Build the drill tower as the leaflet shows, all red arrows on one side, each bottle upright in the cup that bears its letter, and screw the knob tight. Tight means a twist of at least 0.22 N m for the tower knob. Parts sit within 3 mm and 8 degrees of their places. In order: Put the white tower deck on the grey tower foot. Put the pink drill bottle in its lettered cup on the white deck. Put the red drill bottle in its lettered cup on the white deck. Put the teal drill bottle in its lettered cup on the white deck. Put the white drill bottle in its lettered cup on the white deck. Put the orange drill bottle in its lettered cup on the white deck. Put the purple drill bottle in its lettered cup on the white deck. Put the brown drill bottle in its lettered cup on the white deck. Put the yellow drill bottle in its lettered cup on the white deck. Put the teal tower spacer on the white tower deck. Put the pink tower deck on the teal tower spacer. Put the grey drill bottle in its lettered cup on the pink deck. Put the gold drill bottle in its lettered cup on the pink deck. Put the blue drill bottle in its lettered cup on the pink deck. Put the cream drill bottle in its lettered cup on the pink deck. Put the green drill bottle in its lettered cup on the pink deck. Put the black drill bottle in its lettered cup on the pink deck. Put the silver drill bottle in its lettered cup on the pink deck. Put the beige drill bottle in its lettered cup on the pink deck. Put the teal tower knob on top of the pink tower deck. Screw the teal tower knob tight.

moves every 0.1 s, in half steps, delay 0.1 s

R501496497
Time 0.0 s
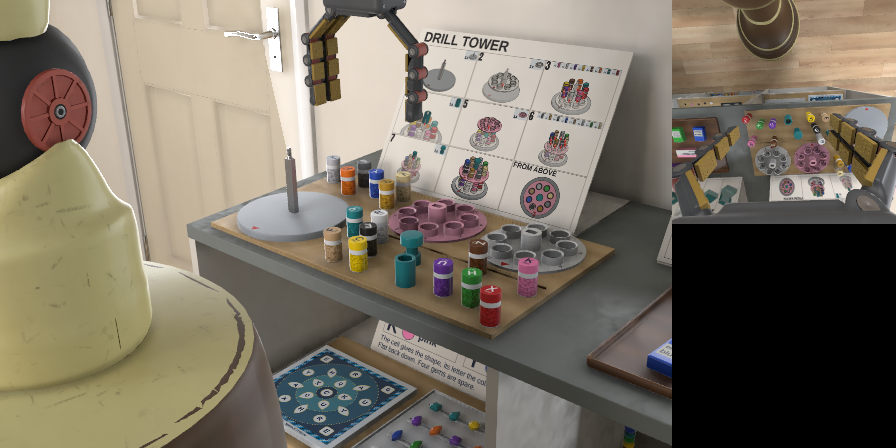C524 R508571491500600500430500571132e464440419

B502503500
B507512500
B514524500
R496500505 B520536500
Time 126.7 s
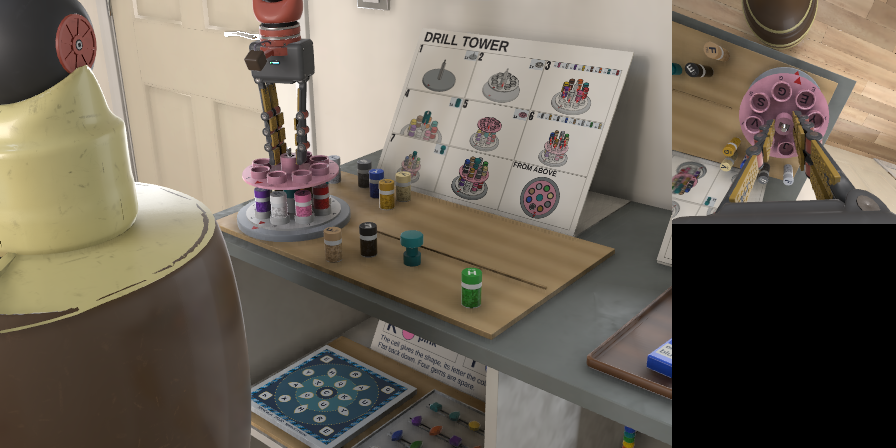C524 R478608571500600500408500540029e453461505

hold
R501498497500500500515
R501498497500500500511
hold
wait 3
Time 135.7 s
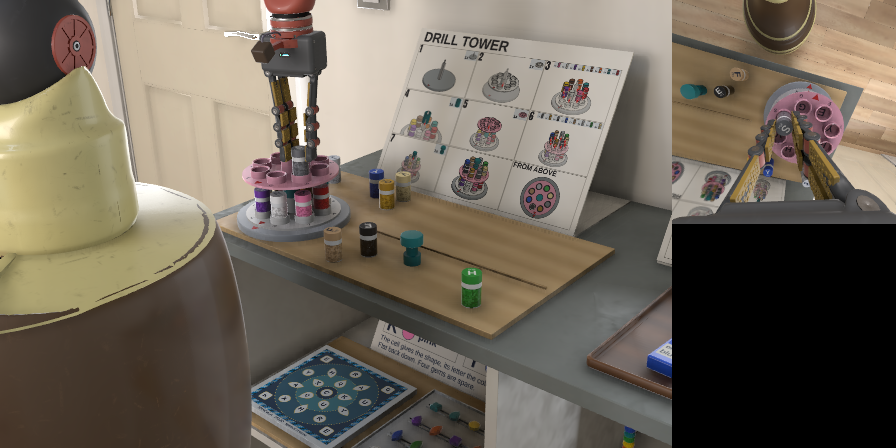C524 R483604560500600500411500546025e454456496

hold
R501498497
hold
hold
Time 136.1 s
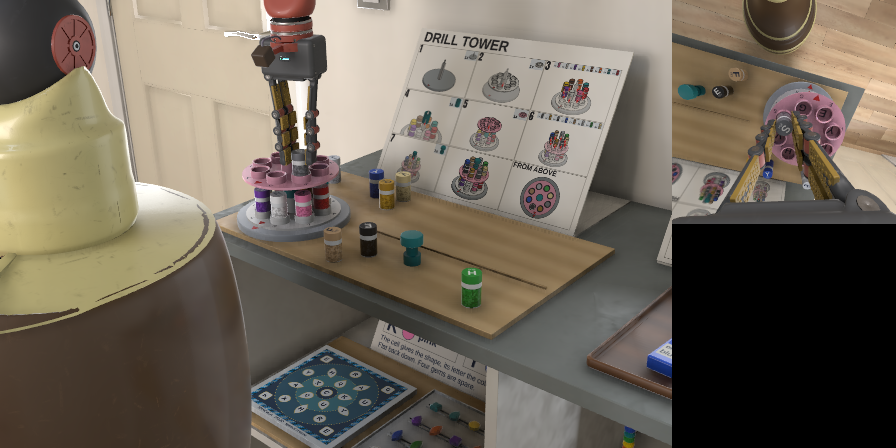C524 R483605560500600500411500546025e454456497

R499496498500500500515
R499496498500500500511
hold
hold
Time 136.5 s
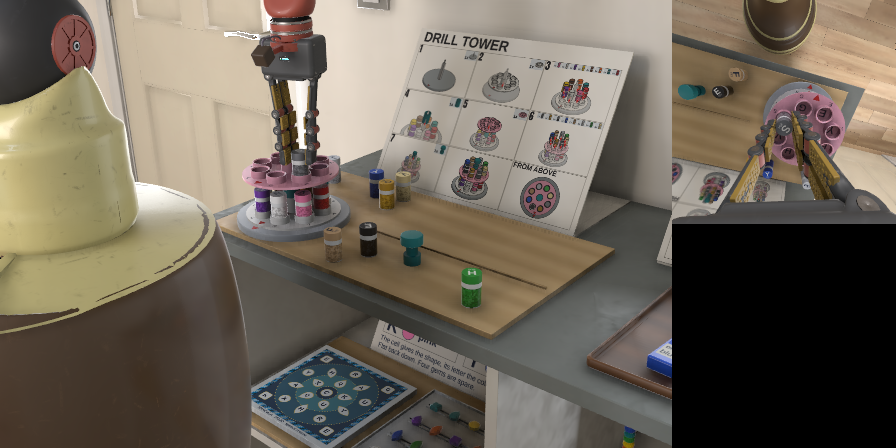C524 R483604560500600500411500546027e454456497

hold
hold
hold
hold
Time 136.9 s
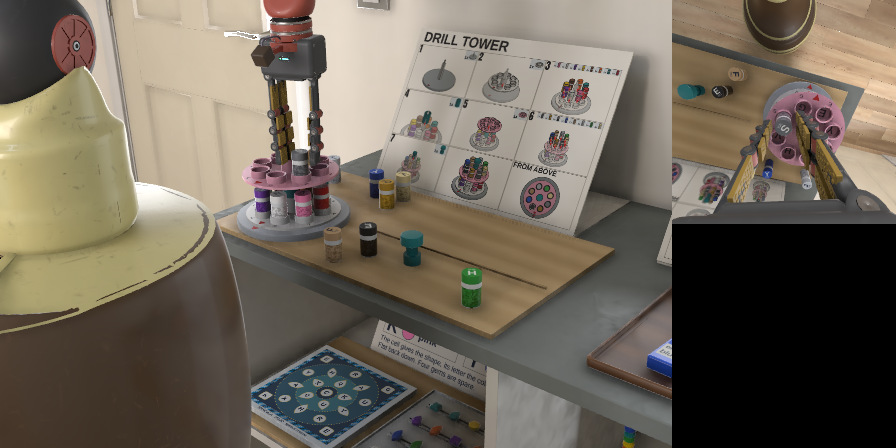C524 R483604560500600500411500546037e454456497

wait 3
R501490497
R501480497
R501462497
R503452498500502500500
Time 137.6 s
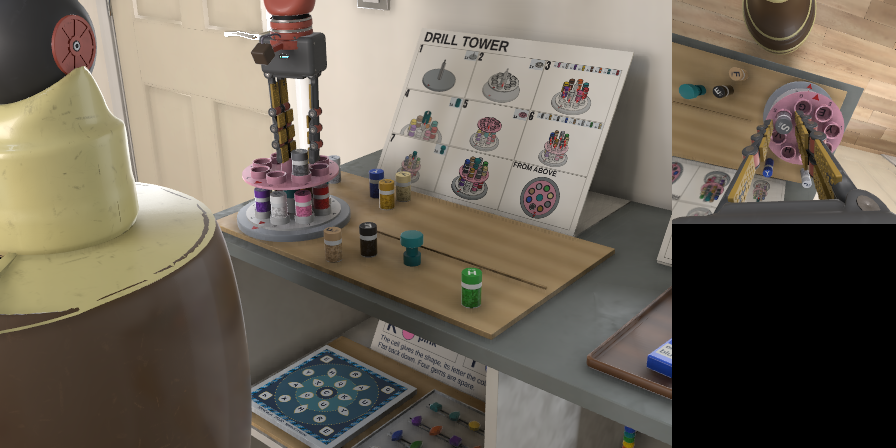C524 R483603560500600500411500546036e454455496

R516458506500508500500
R532474515500514500500
R555492528500524500500
R579500541500532500500
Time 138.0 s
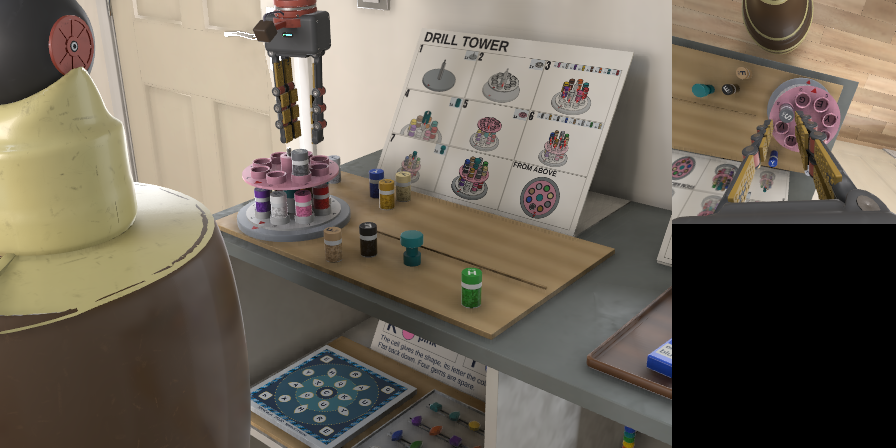C524 R486596561500600500414500551036e454453494

R595520547500540500500
R600538551500544500500
R592562546502540499500
R577578539502534499500
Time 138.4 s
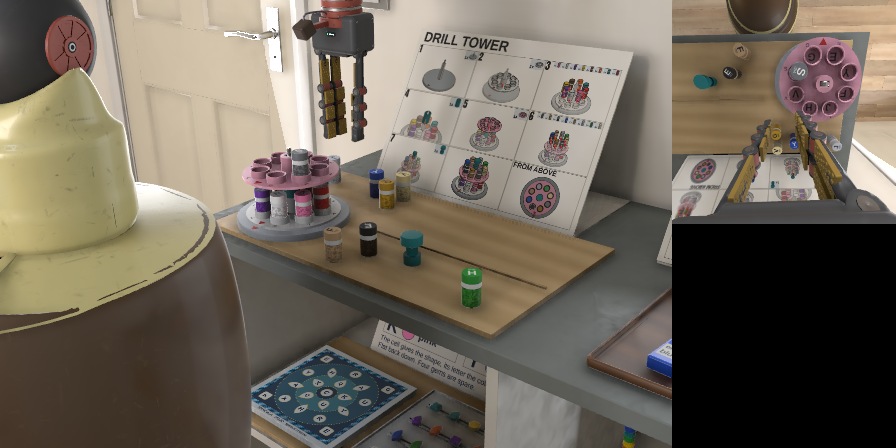C524 R504600571499600499430500572036e465462503

R551578526502524496500
R532564515502514496500
R512538504503506498500
R503516498
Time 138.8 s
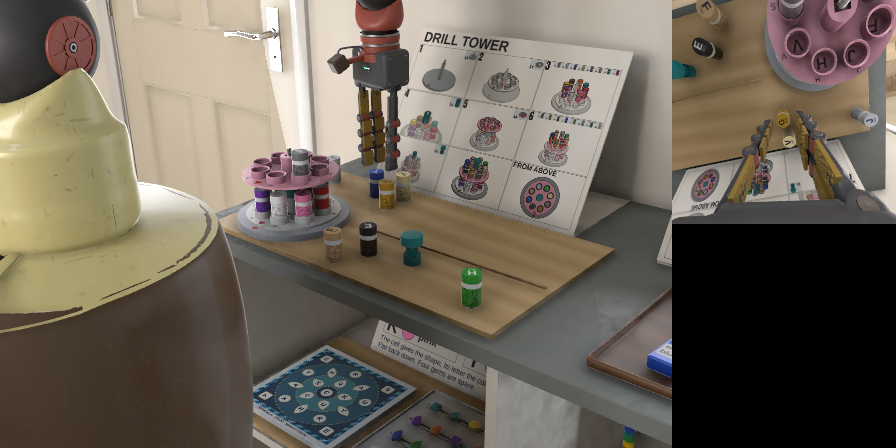C524 R517615578499600499445500583036e474476512

hold
hold
hold
R499498498
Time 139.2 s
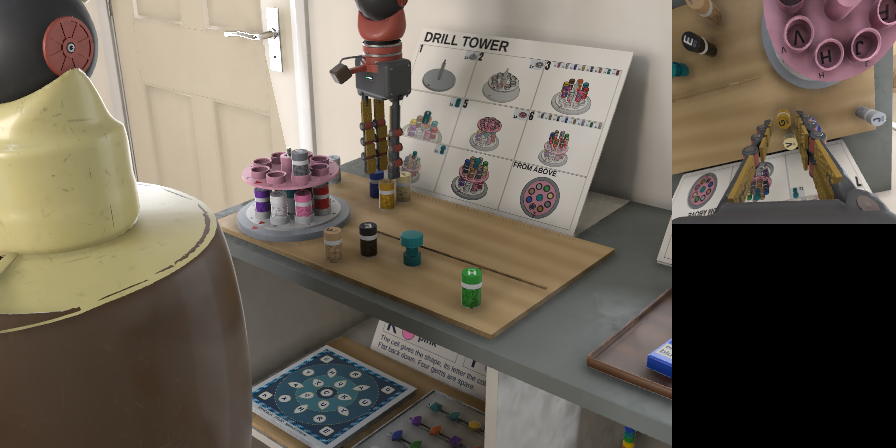C524 R517618578500600500445500584036e475478512

hold
hold
R501504497
R502512499
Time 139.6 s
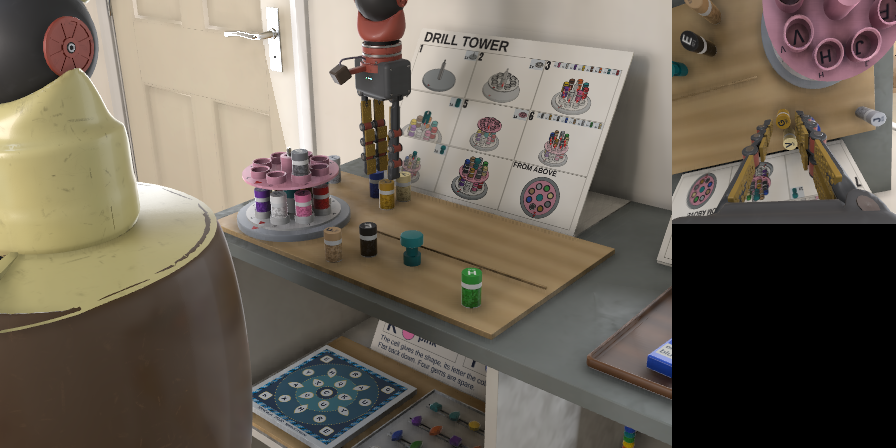C524 R517618578500600500445500584036e475478512

R502524499
R502530499
R501526497
R501514497
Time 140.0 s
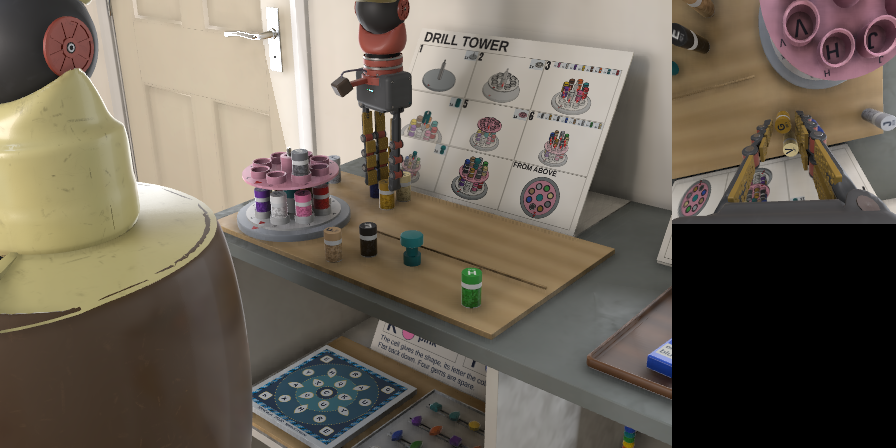C524 R517624579500600500445500584036e476482514

hold
hold
hold
R501496497500500500481
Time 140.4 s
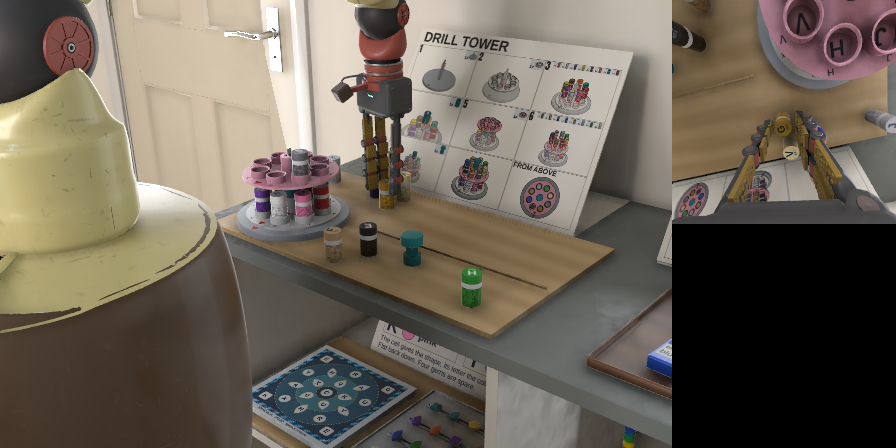C524 R517625578500600500445500584036e476483515

hold
hold
hold
hold
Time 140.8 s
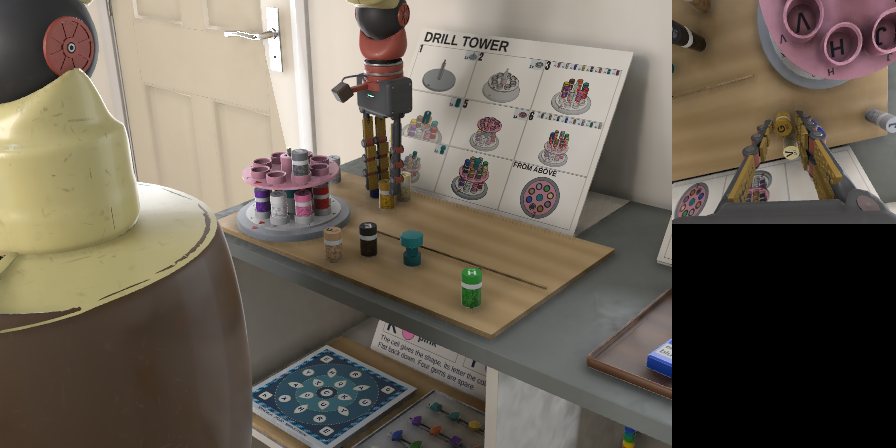C524 R517625579500600500445500584030e477483515

hold
hold
hold
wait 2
R499490498
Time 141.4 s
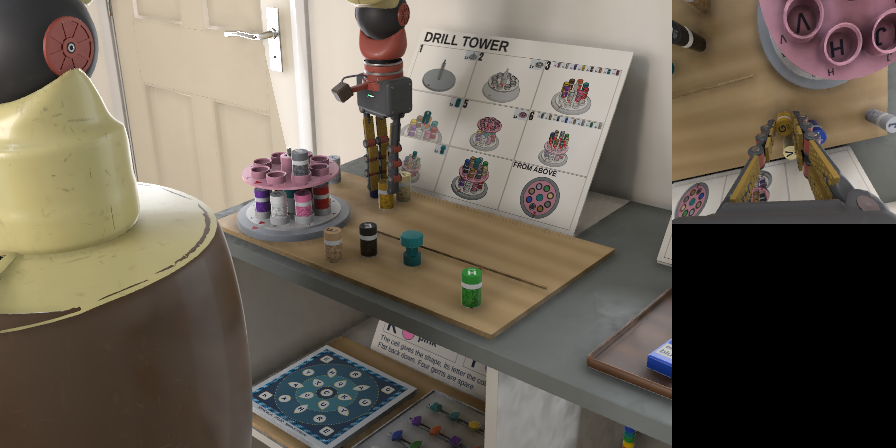C524 R517625579500600500445500584025e477483515

R499480498
R501456497
R499434496
R497412495
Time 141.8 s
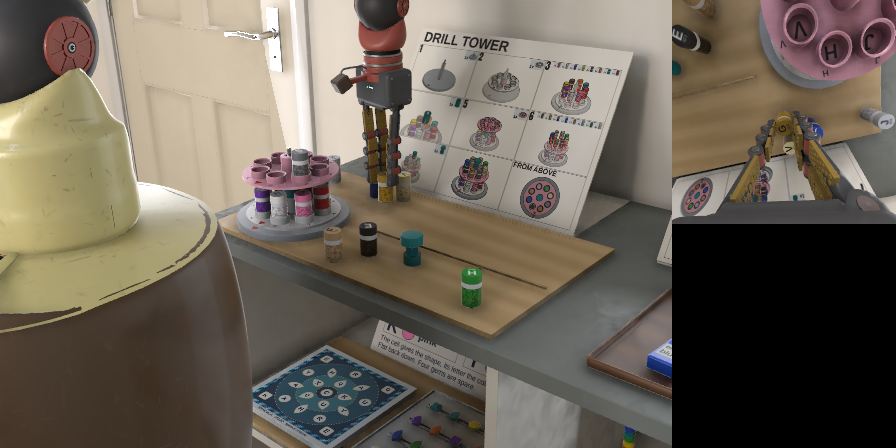C524 R517620579500600500445500584025e476480514

R487406492
R471402486
R450406476
R425412464
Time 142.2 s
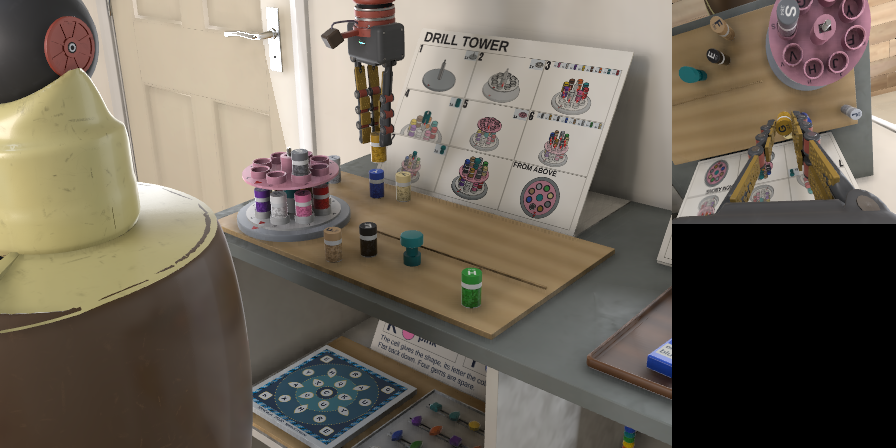C524 R513601577500600501445499584025e471468507

R406422455498502501500
R394446451
R391470450
R394490451
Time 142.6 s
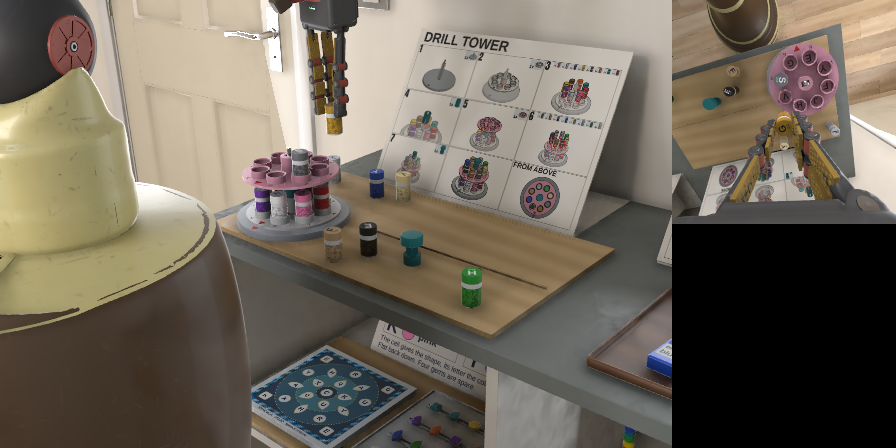C524 R494588568501600501446500584025e458454496

R405496456
R422502463
R443504473
R469504482
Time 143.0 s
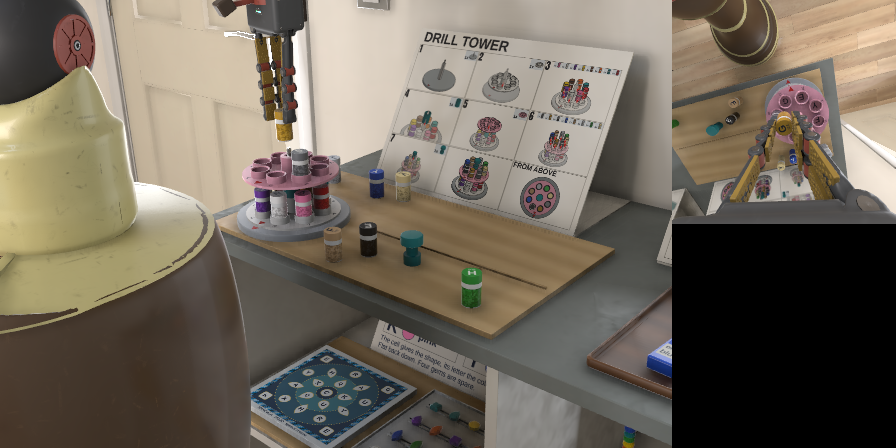C524 R476588560501600500446500584025e448448489

R486502490
hold
hold
hold
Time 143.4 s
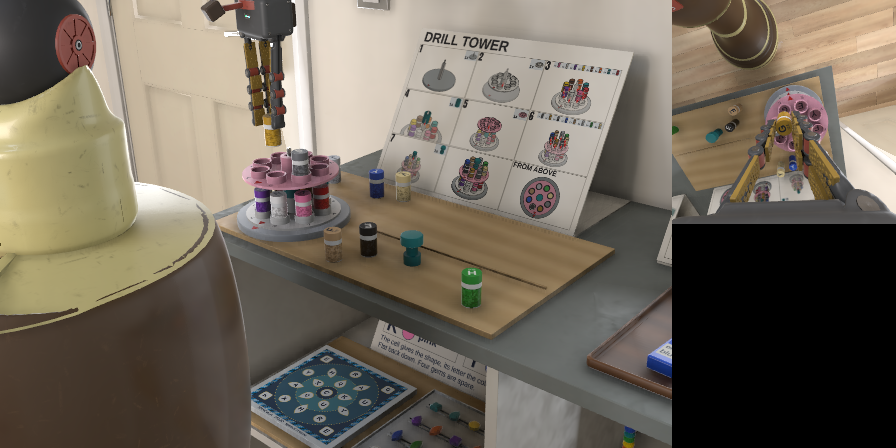C524 R473589559500600500446500584025e446447488

hold
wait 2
R499506498
R500516500
R500532500
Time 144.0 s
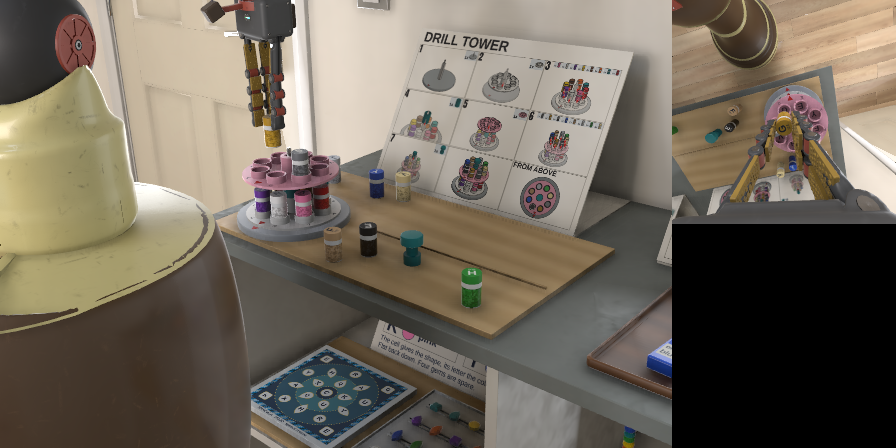C524 R473590559500600500446500584025e446448488

R500542500
R498548497
R499542496502502499490
R499530496
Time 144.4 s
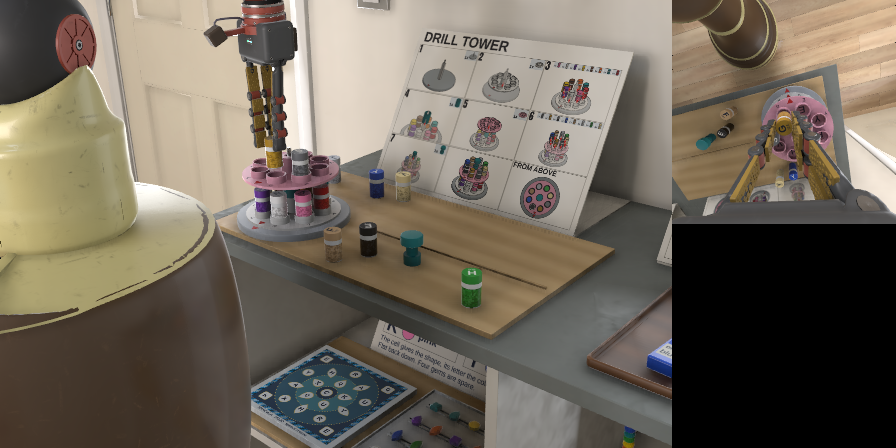C524 R473599560500600500446500584025e448452493

R499520496
R501512497
R501506497
hold
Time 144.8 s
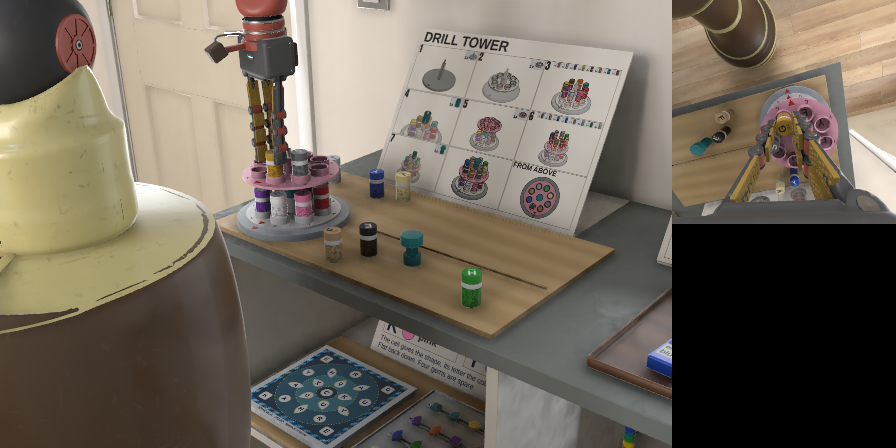C524 R473604559500600500447500585025e449454496

hold
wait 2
R499498498500500500515
R499498498500500500511
hold
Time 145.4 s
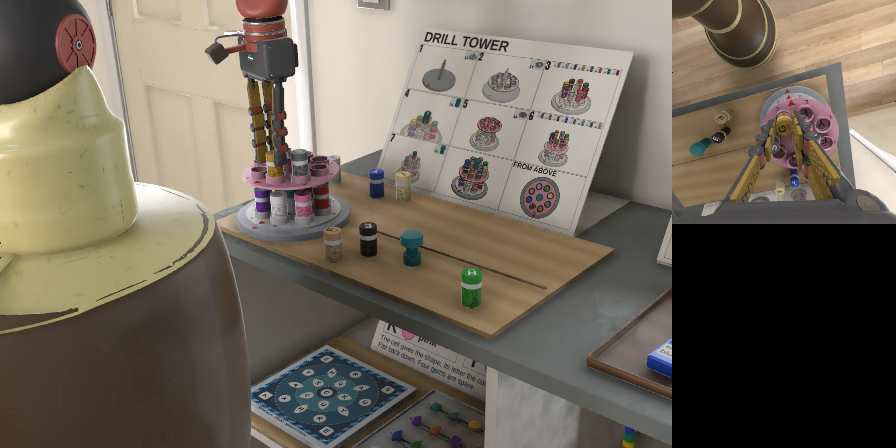C524 R473604559500600500447500585025e449455496

hold
hold
hold
hold
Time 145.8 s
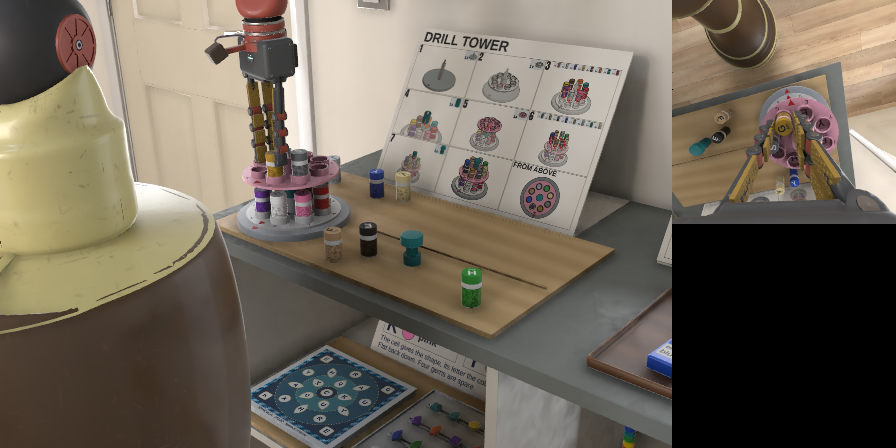C524 R473604560500600500447500585032e449455496

hold
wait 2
R501490497
R501480497
R501466497
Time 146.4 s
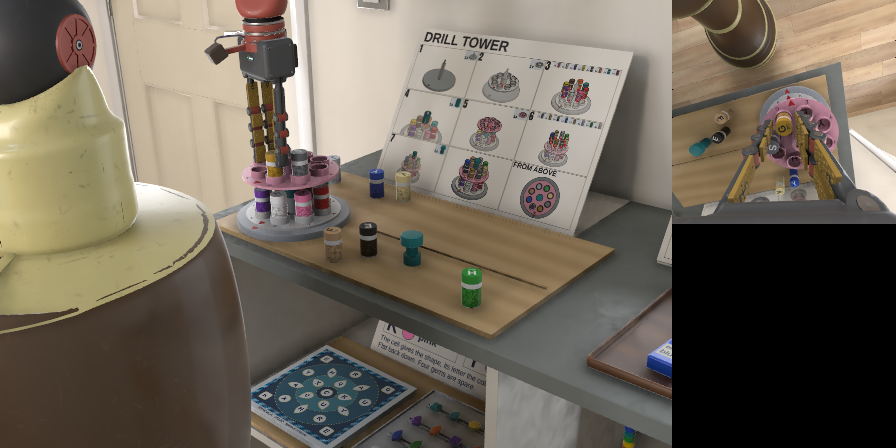C524 R473604560500600500447500585036e449455496

R503456498
R512460507
R522472514
R541486532
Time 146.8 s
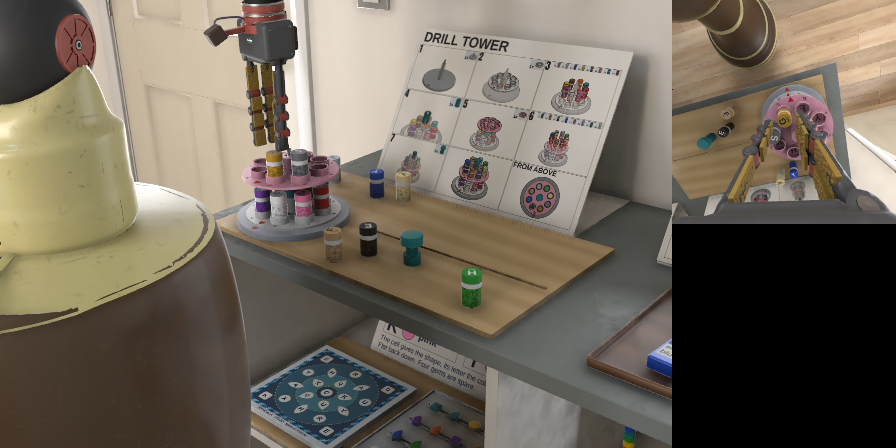C524 R473597560500600500447500585036e448451493

R559496544
R576502559500502500500
R585506565
R590522569502504499500
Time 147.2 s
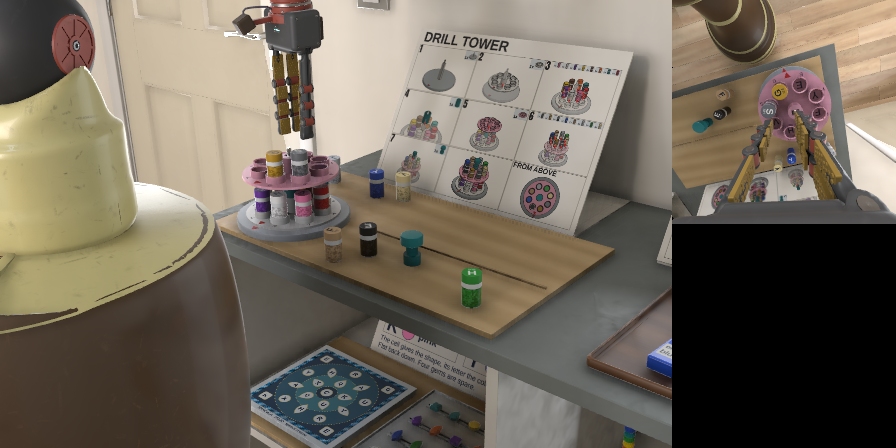C524 R485596569500600500447500585036e454456499

R592542568
R585566565502502499500
R579578560502502499500
R560574546
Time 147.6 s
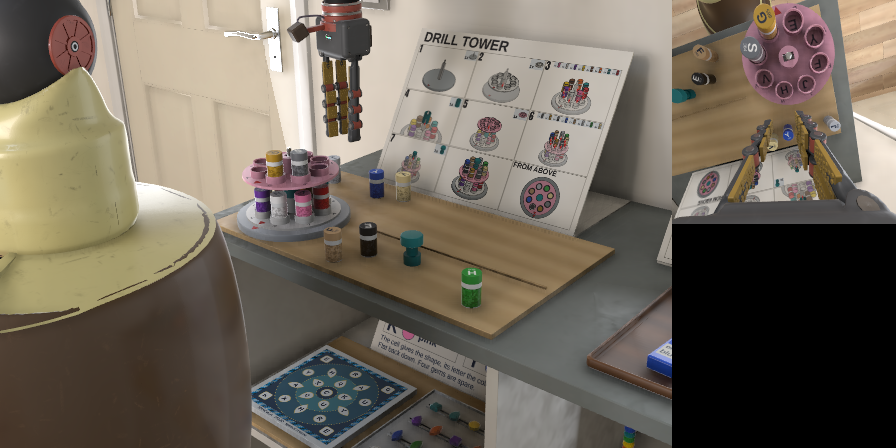C524 R504604584499600499449500586036e466470511

R543558531
R523532516
R511512505
R502500499
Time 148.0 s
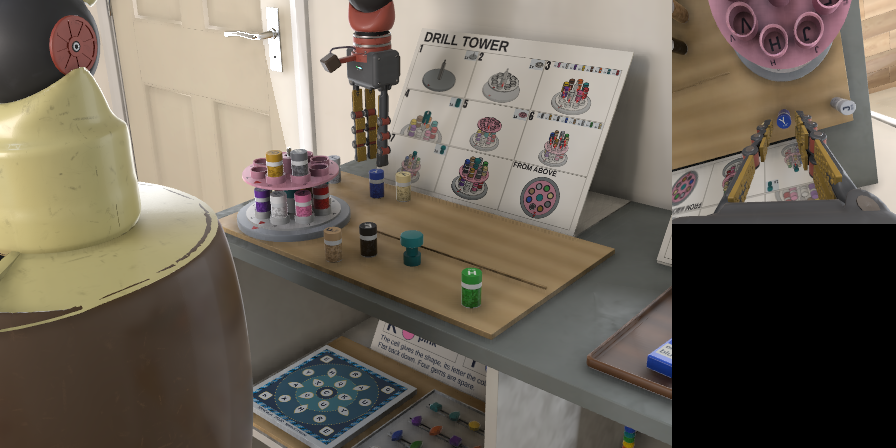C524 R514617592499600499449500586036e473484519

hold
R499498498
hold
hold
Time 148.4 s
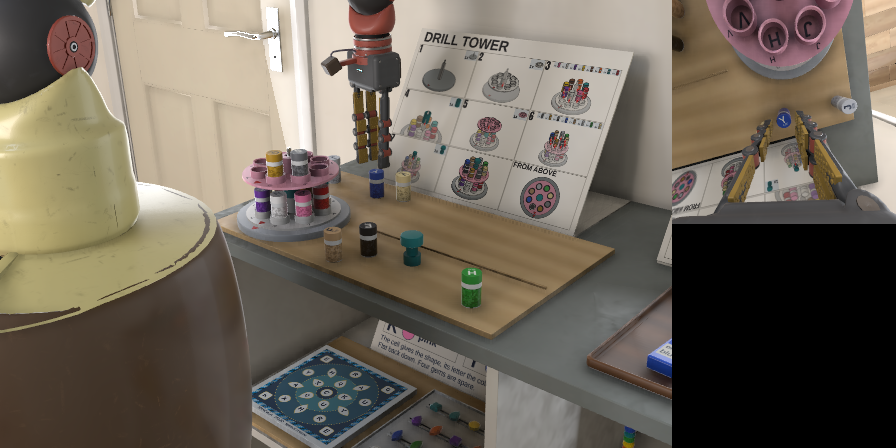C524 R514618592500600500449500586036e473484519

hold
R499504496
R499514496
R501526497
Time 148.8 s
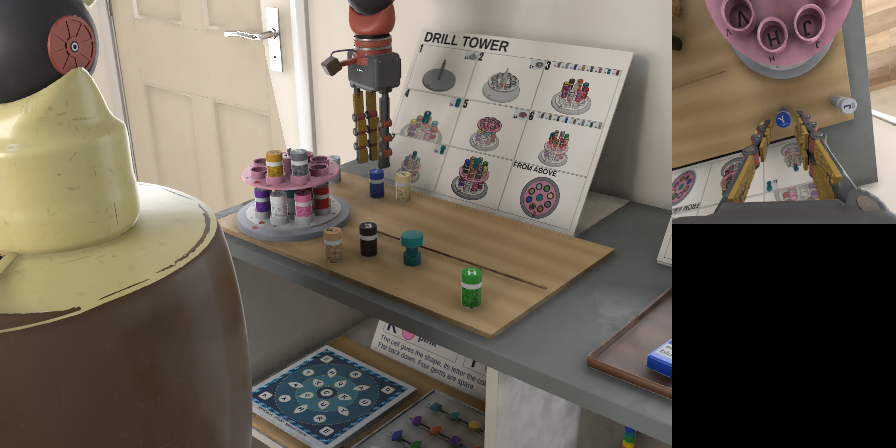C524 R514618592500600500449500586036e473484520

R502528499
R501524497
R498514497
R498504497
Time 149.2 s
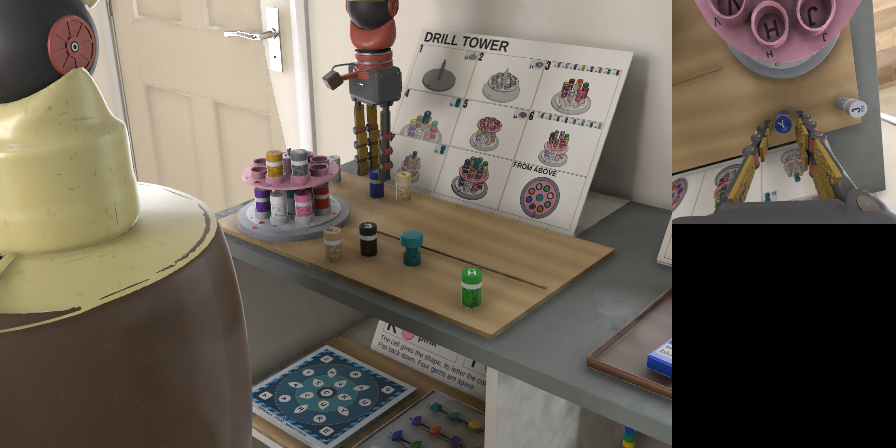C524 R514624592500600500449500586036e474488521

hold
hold
R501496497500500500481
hold
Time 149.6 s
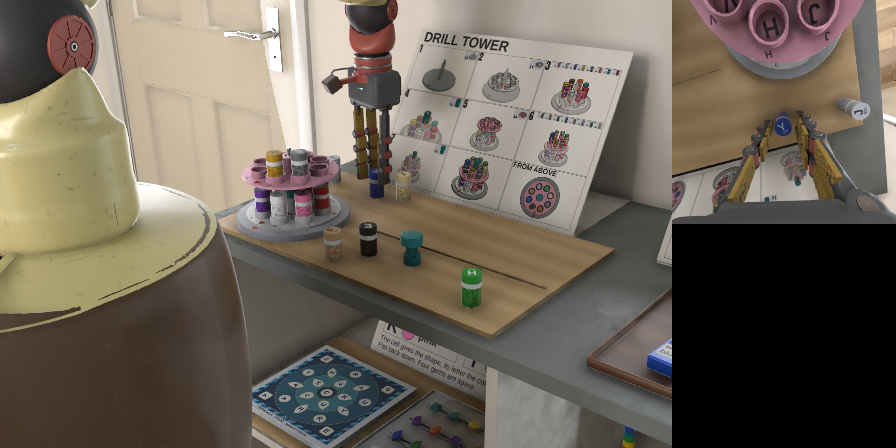C524 R514625592500600500449500586036e474489522

hold
hold
hold
hold
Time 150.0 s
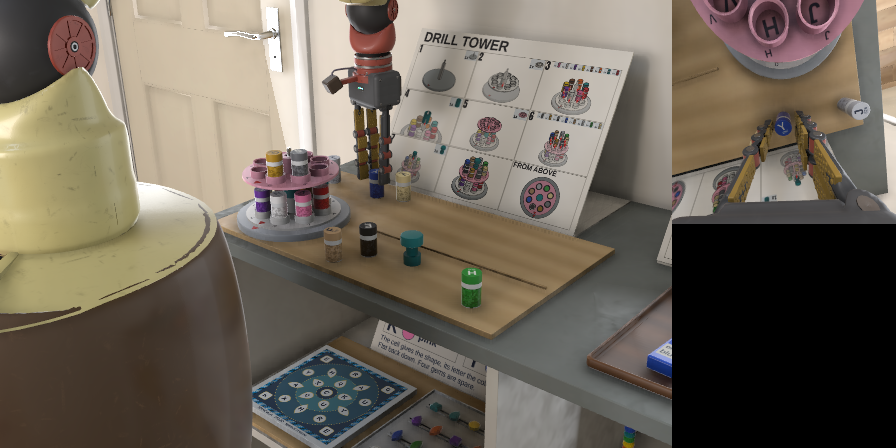C524 R514625592500600500449500586033e474489522

hold
hold
hold
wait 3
R501488497502500499490
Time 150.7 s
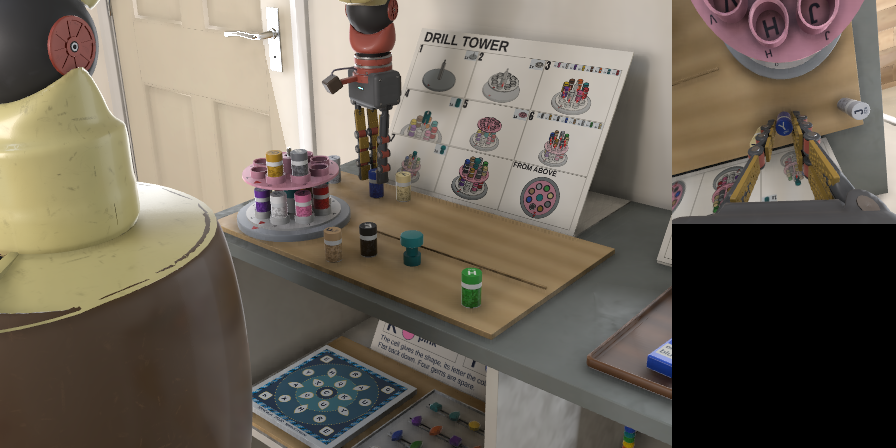C524 R514625592500600500449500586025e474489522

R498478497
R495452496
R484432491
R467412486498496501500
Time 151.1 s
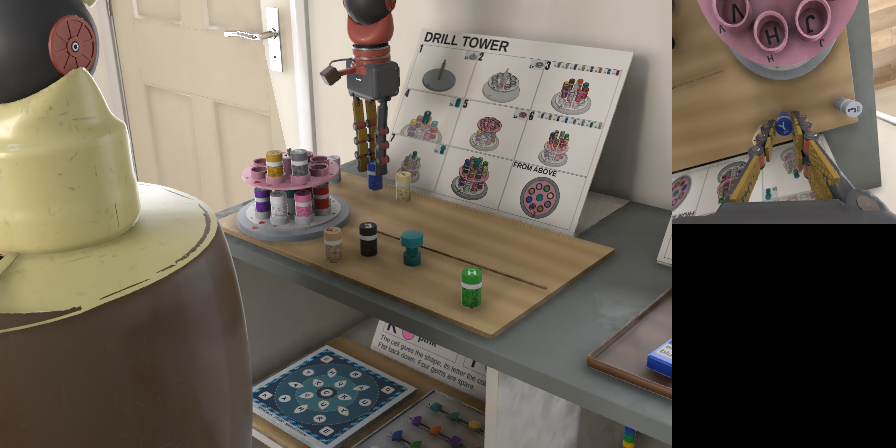C524 R513619592501600501449500586025e473486520

R444404478498492501500
R418400471498488501500
R398402463498484501500
R385416459498482501500
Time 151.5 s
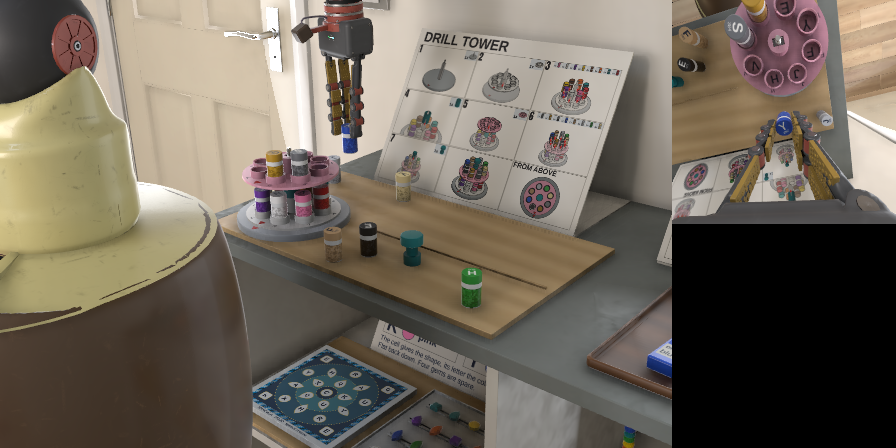C524 R500601588501600501444500583025e464470513

R385432459498482501500
R390458459497484502500
R398480463498486504500
R418494471499488503500
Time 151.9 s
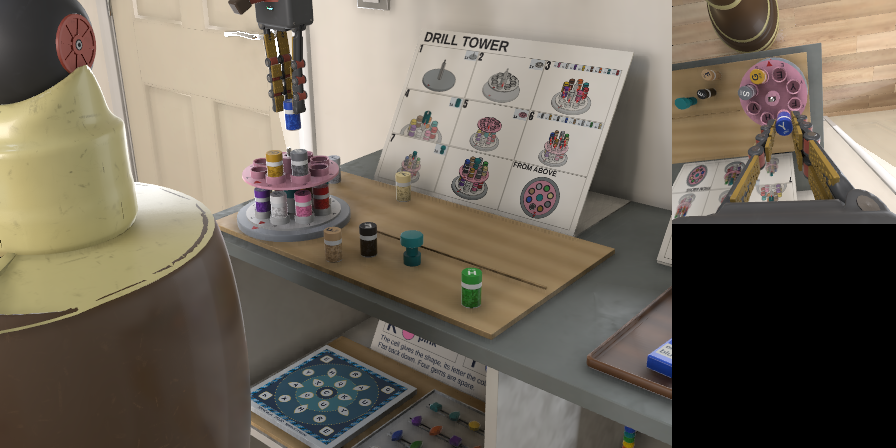C524 R474589579501600501434500575025e448454501

R441496477498490501500
R465498485498494501500
R484498491
hold
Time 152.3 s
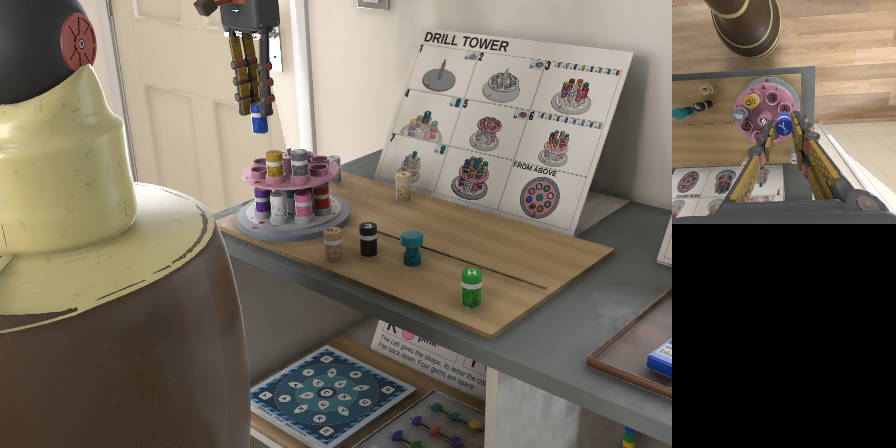C524 R466589576501600500430500572025e444452498

R499496496
hold
hold
hold
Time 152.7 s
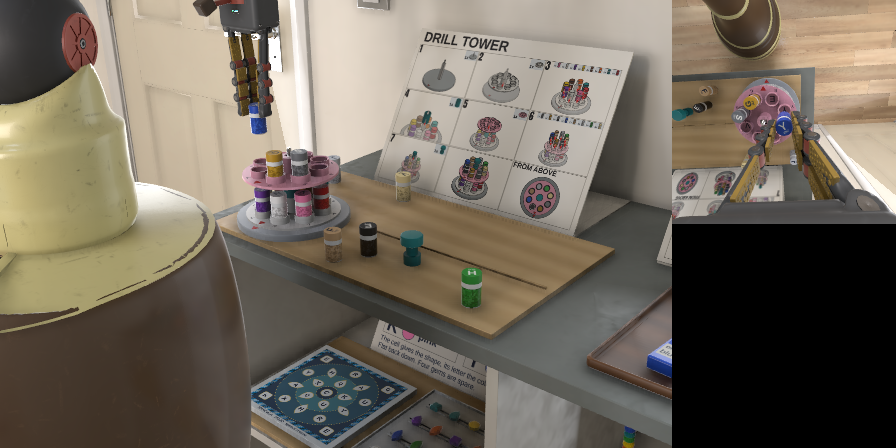C524 R466589576500600500430500572025e444452498

R499506498
R500516500
R500532500
R500542500
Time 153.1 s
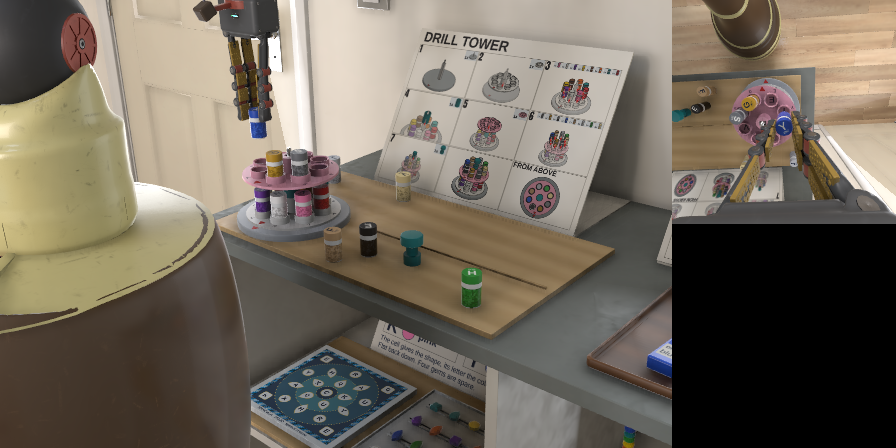C524 R466591576500600500430500572025e444453499

R499546496
R499542496
R499530496
R499522496
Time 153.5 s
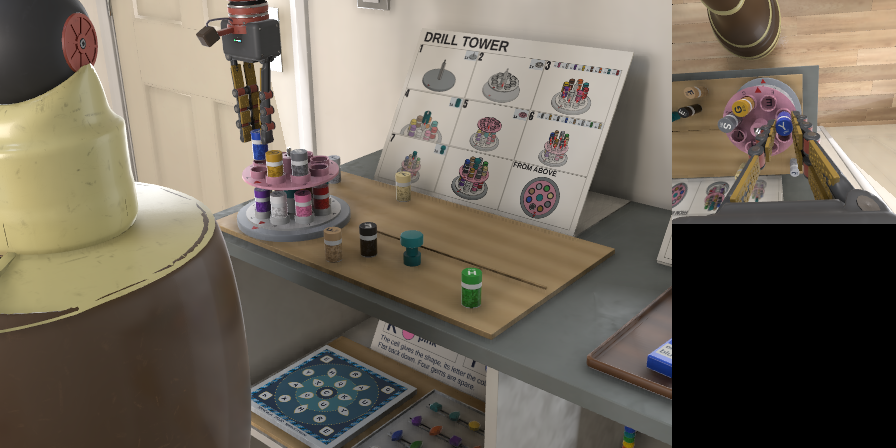C524 R465601577500600500430500572025e445458504

R501510497
R499508498
hold
hold
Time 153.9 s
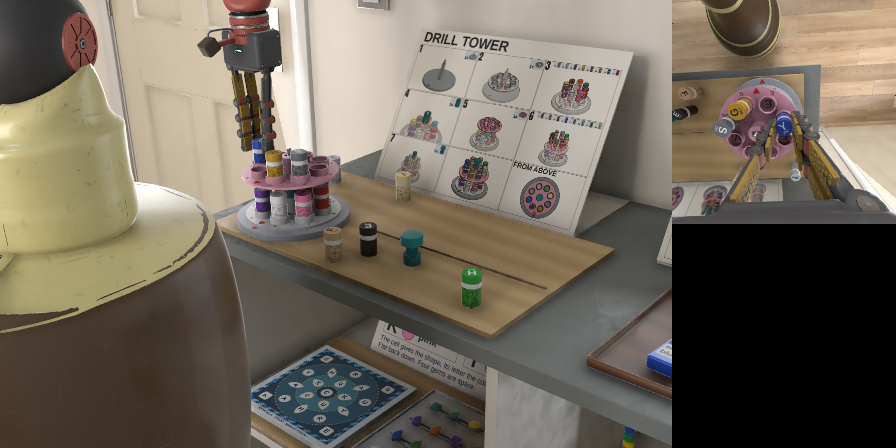C524 R466604577500600500430501572025e446460506

hold
R499498498501500502515
R499498498501500502511
hold
hold
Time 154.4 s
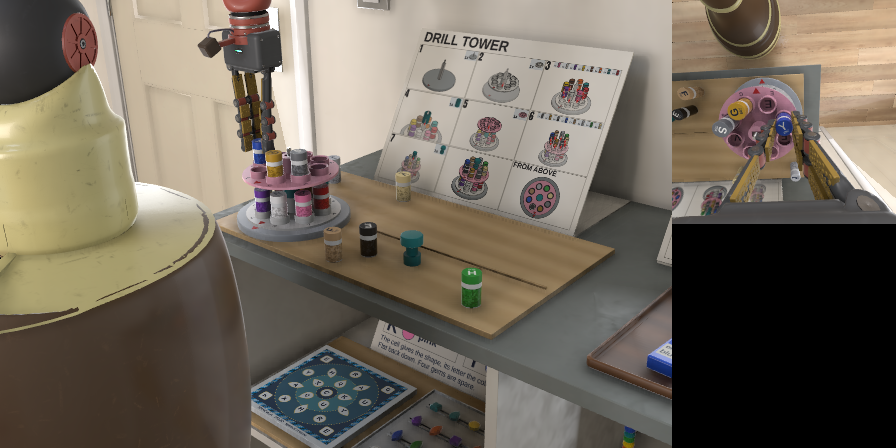C524 R466604577500600500430500572026e446460506

R501496497
hold
hold
hold
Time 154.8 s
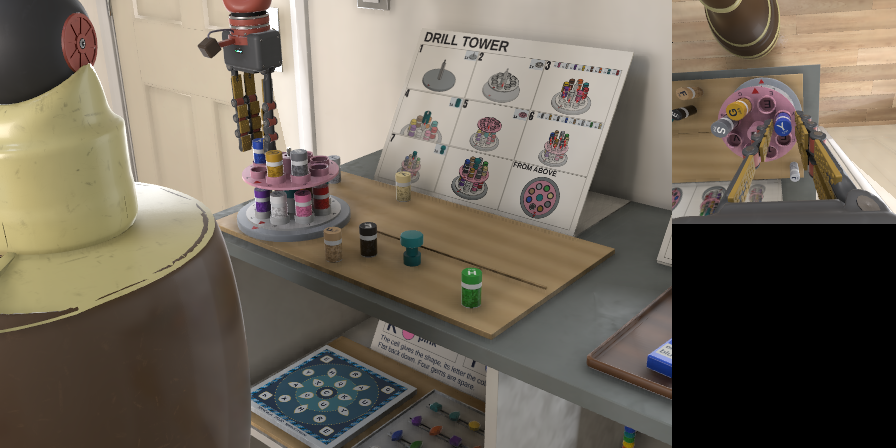C524 R466604577500600500430500572036e446460506

hold
R501490497
R501482497
R501466497
R502456496
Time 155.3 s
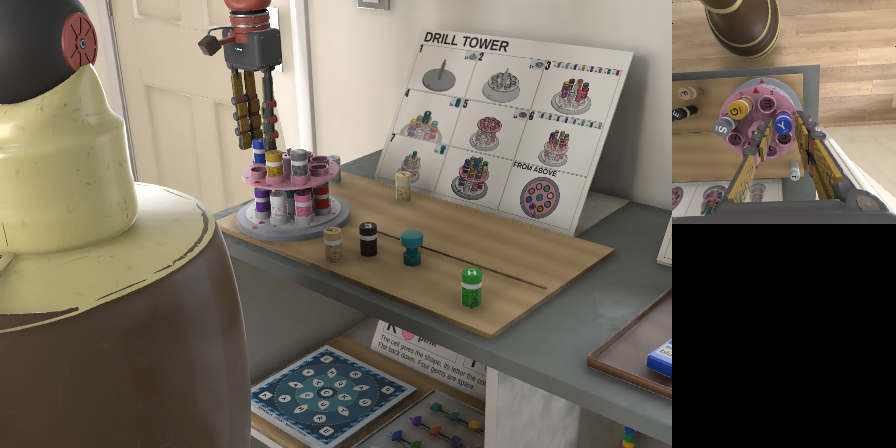C524 R466603577500600500430500572036e446459505

R511458498
R522470500500498500500
R545484506
R566492511500496500500
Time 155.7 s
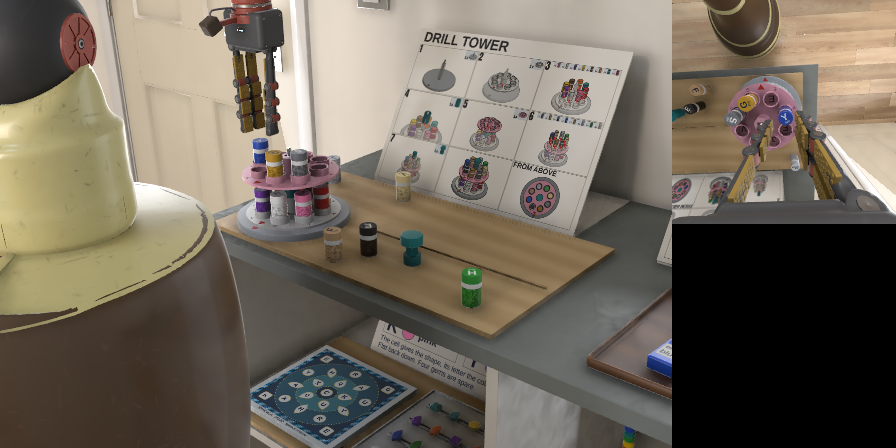C524 R468596577500600501430500571036e446456502

R587498514500496500500
R602498515500494500500
R609502515499494498500
R612508516499494498500
